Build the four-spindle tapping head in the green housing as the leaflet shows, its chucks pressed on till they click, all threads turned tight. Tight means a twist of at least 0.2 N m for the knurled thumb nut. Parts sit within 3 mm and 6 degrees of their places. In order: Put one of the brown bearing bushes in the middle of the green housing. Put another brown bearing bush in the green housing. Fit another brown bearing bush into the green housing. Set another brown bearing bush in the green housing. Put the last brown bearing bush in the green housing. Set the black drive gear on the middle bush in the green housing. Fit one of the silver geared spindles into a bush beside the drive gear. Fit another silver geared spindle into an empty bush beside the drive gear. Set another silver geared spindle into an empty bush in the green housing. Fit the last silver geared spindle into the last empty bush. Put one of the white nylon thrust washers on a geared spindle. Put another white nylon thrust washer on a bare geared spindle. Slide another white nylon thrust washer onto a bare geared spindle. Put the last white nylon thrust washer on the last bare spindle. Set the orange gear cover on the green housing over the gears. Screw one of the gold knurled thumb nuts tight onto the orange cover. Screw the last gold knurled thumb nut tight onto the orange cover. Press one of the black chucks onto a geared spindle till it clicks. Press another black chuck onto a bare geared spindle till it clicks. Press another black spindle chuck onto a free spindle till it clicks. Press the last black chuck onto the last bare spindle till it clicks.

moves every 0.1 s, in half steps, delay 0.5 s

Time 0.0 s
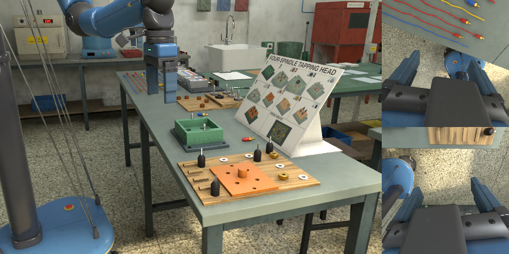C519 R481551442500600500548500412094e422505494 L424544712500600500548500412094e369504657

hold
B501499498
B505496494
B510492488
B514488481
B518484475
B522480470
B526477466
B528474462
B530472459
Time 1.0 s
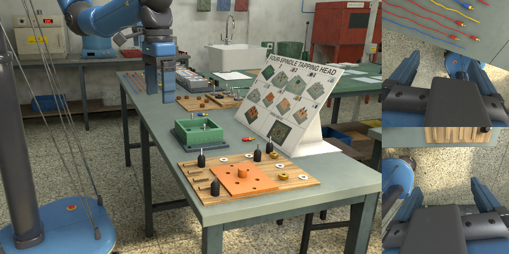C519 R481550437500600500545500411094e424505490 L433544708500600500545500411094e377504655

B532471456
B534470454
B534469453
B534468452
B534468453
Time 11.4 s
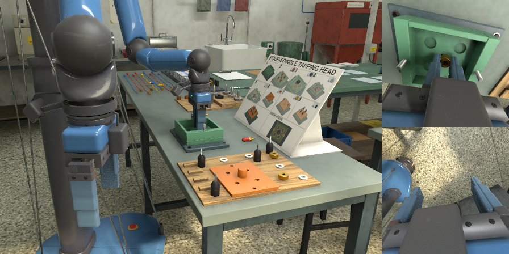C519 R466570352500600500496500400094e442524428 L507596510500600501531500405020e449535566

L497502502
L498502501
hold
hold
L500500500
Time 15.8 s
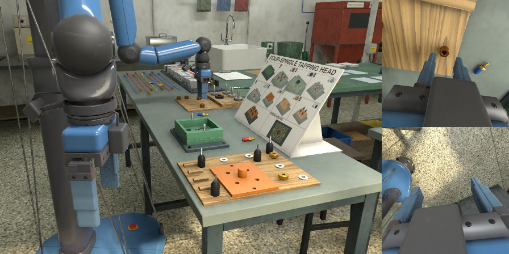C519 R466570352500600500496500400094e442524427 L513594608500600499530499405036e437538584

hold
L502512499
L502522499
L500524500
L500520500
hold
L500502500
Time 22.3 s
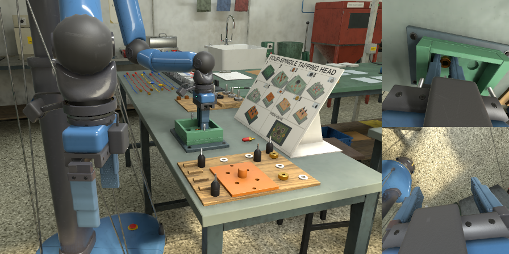C519 R466570352500600500496500400094e442524427 L511599520500600500530500405028e448536569

L498424504
L495406509500500500508
L487412520
L481434535
L477468555
L477498575
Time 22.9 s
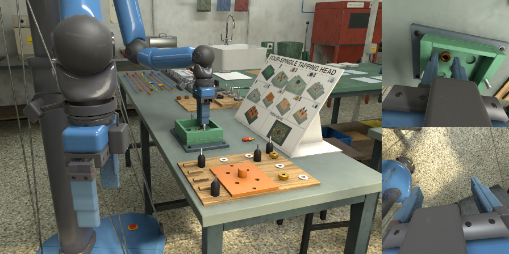C519 R466570352500600500496500400094e442524427 L510589521500600500530500405028e448536570

L485514592
L494516603
L497516608502500499500
L500516608
L503516609
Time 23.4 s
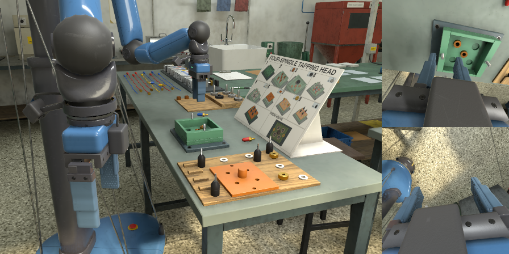C519 R466570352500600500496500400094e442524427 L506575532500600500530500405036e442538576

L505516608
L505518608
L506518609
L509516609
L507516608
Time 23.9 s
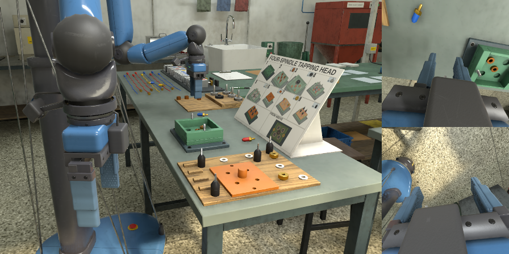C519 R466570352500600500496500400094e442524427 L505579561500600499530499405036e430539583

L507516608
L509516609
L509516609
L509516609
L509516609
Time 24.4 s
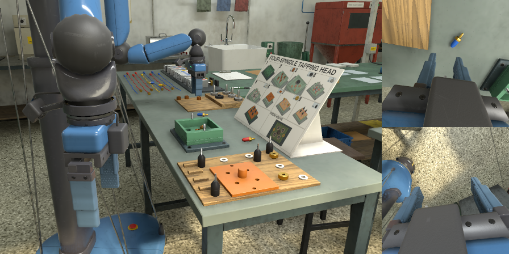C519 R466570352500600500496500400094e442524427 L507584591500600499530499405036e428539582

L509516609
L507516608
L507516601
L505516579
L506518554
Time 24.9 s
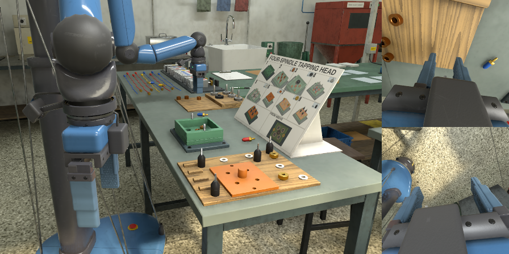C519 R466570352500600500496500400094e442524427 L509588620500600499530499405036e437538585

L504520528
L500522507
L500514500
hold
hold
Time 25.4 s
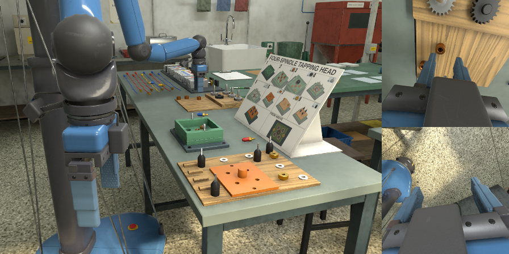C519 R466570352500600500496500400094e442524427 L510593643500600499530499405036e447537594

L500512500
L500524500
L500524500
L500518500
L500510500
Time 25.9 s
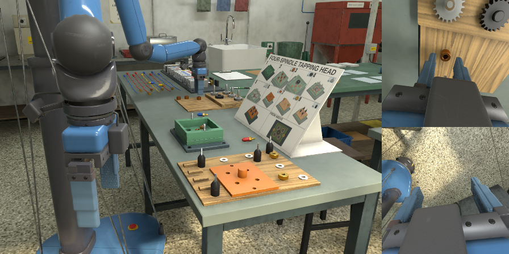C519 R466570352500600500496500400094e442524427 L510596644500600500530500405036e447536595

hold
hold
L500500500500500500464
hold
hold
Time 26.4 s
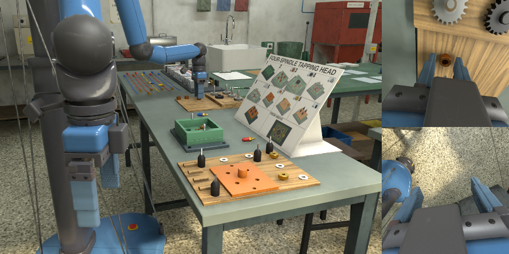C519 R466570352500600500496500400094e442524428 L510602644500600500530500405036e447536595

hold
hold
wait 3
L500482487
L501466469
L503464435
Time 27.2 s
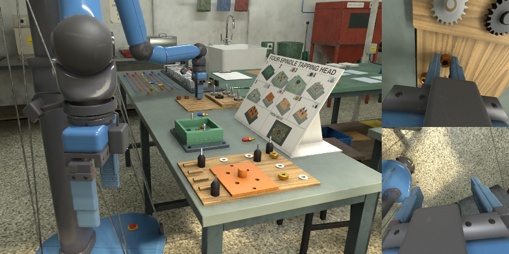C519 R466570352500600500496500400094e442524427 L510602644500600500530500405021e447536595

L504470406
L503478392
L503486389
L503492389
L505492388
L505492388
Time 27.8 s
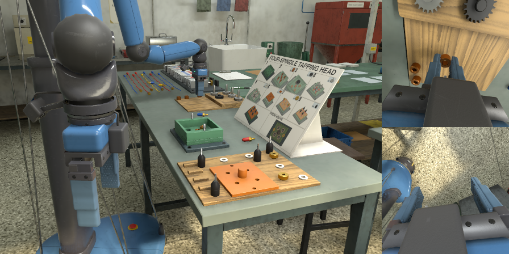C519 R466570352500600500496500400094e442524428 L511595631500600501530500405021e442538589

L503492389
L505492388
L505492388
L505490388
L505490388
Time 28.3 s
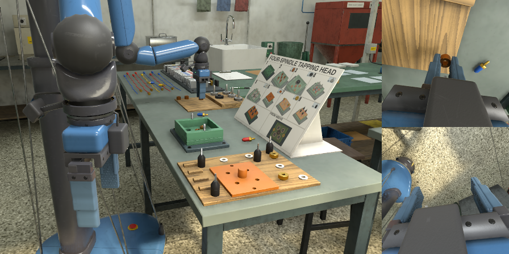C519 R466570352500600500496500400094e442524428 L512592600500600501530501405021e434539583

L505490388
L505492388
L505492388
L506490387
L506490387
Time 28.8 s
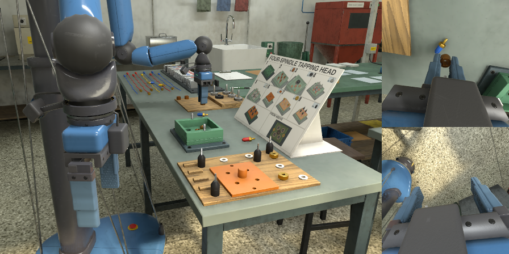C519 R466570352500600500496500400094e442524428 L512589570500600501530501405021e434539582

L505490388
L505492388
L505494388
L505500392
L504510404
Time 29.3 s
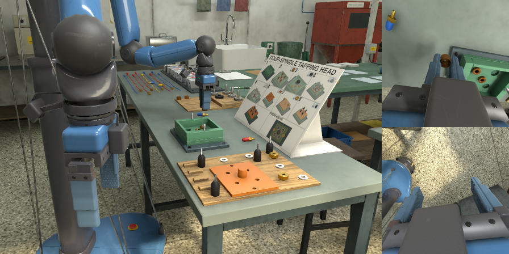C519 R466570352500600500496500400094e442524428 L514587540500600501530501405021e443538576

L502528438
L502542470
L501542492
L502532499
L501518502
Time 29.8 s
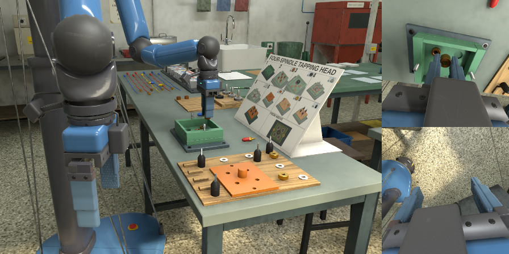C519 R466570352500600500496500400094e442524428 L514587511500600501530501405021e454534563

hold
hold
hold
L498502501
L500504503
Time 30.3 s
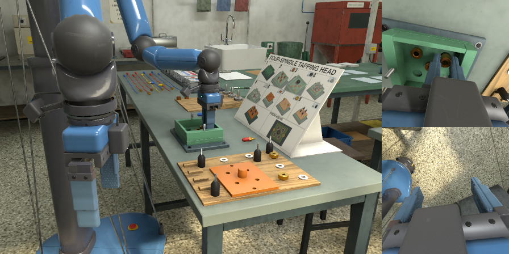C519 R466570352500600500496500400094e442524428 L515596507500600500530500405021e456533560

L500504500
L500502497
hold
L500502500
hold
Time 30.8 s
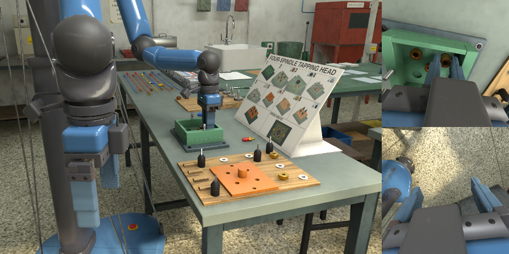C519 R466570352500600500496500400094e442524427 L515597507500600500530500405021e456533560

hold
hold
L500504500
L500508500500500500510
L500506500499500498508
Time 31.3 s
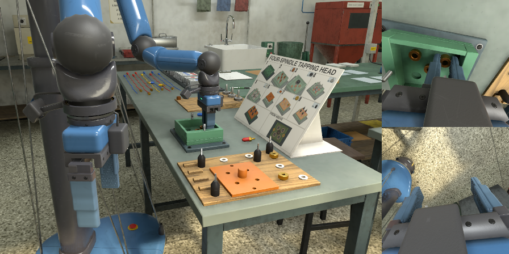C519 R466570352500600500496500400094e442524427 L515597507500600500530500405021e456533560

hold
hold
hold
hold
hold
hold
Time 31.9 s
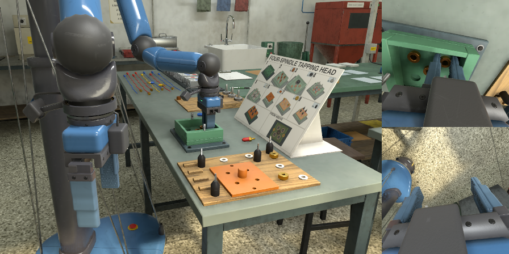C519 R466570352500600500496500400094e442524427 L515599507501600500530499405021e455533560

L500478503
L498454507
L496438528
L491434555501500502508
L487452581
L486478599
L485496608
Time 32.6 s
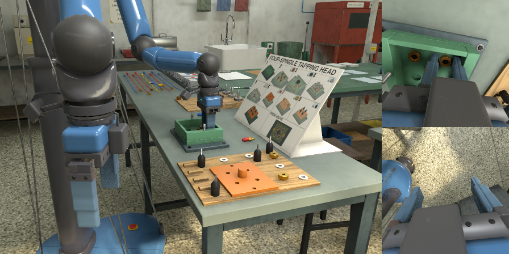C519 R466570352500600500496500400094e442524427 L515595507501600500530499405029e455533561

L483504609
L483508609
L483508609
L483508609
L483510609
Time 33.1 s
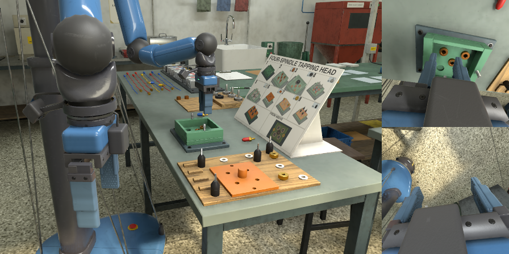C519 R466570352500600500496500400094e442524427 L512583526501600500530499405037e446537573

L484510611
L486508609
L486508609
L486508609
L484508611
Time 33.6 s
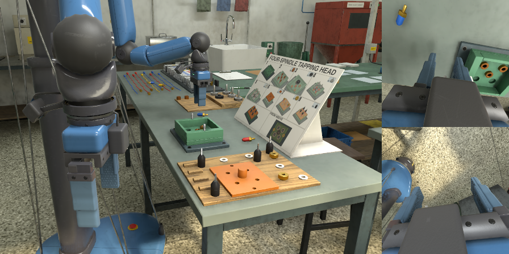C519 R466570352500600500496500400094e442524427 L508585556500600499530499405037e431539582

L483508609
L483510609
L484510611
L487508611
L487508611
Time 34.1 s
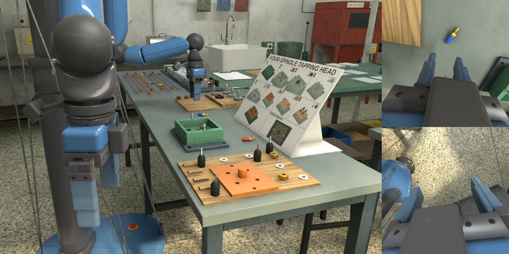C519 R466570352500600500496500400094e442524427 L504587585500600499530499405037e424538582

L485508612
L484508611
L485510608
L485510602
L489512581
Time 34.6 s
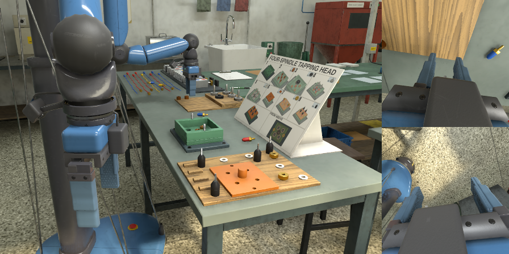C519 R466570352500600500496500400094e442524427 L499589615501600499530499405037e428539581

L494514555
L496518528
L499522508
L500514500
hold
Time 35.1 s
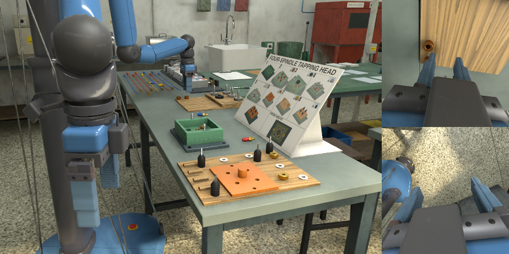C519 R466570352500600500496500400094e442524427 L495592643501600499530499405037e438538589

hold
L501512502
L500524500
L500524500
L502520499
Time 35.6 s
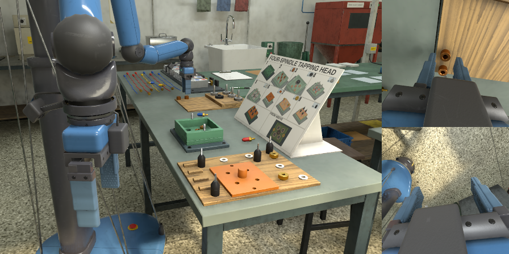C519 R466570352500600500496500400094e442524427 L494596648500600500530500405037e439538591

hold
L500502500
hold
L498500501500500500464
hold
